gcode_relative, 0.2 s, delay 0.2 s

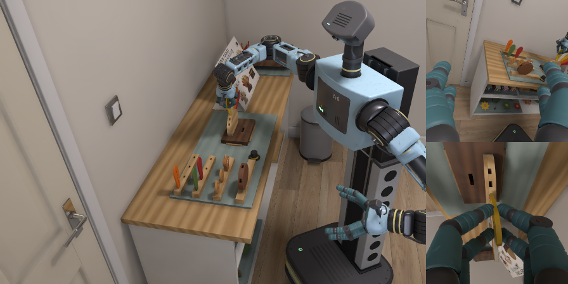R 350 -472 219, -15 -42 -89, 84 -53 11, 1, tips 19 -10 130, 19 7 131, -19 7 130, -19 -10 130. L 341 394 322, 63 -74 -23, -66 -67 35, 112, tips 19 66 131, 19 -66 131, -19 -66 131, -19 66 131. Base. Camera 824 1017 1125, -20 -79 -58, -94 32 -10

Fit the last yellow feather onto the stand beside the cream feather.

T1 G91 G1 X-0.9 Y0.8 Z-0.2 A0.0 B0.0 C0.0 S0.0
T2 G91 G1 X0.0 Y0.3 Z-0.1
